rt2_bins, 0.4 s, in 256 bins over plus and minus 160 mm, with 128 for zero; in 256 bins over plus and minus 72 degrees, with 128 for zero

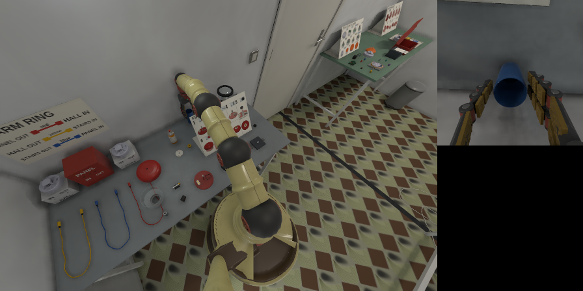R 865 -26 96, 0 0 -100, -21 98 0, 64. Base. Camera 45 159 932, 47 -25 -85, -46 -89 0

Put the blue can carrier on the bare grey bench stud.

0 128 128 132 128 128 129 173 128 128 128
